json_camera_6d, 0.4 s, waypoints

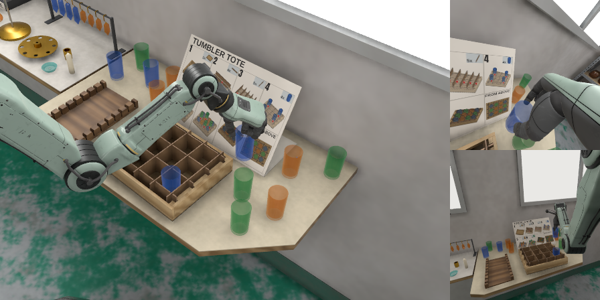R 57 -51 1385, -3 56 83, 100 -2 5, 32, tips 19 21 149, 19 90 150, 8 54 76, -13 52 68. Base. Camera 1160, 3 -70 -72
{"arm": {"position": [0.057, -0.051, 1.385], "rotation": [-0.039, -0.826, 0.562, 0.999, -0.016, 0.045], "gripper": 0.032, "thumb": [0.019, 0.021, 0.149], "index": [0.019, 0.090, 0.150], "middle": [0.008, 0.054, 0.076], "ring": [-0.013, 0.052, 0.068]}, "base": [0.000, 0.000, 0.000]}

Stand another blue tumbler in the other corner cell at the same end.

{"arm": {"position": [-0.057, -0.062, 1.416], "rotation": [-0.063, -0.827, 0.559, 0.997, -0.028, 0.070], "gripper": 0.017, "thumb": [0.020, 0.035, 0.147], "index": [0.021, 0.076, 0.148], "middle": [0.008, 0.054, 0.076], "ring": [-0.013, 0.052, 0.068]}, "base": [0.000, 0.000, 0.000]}
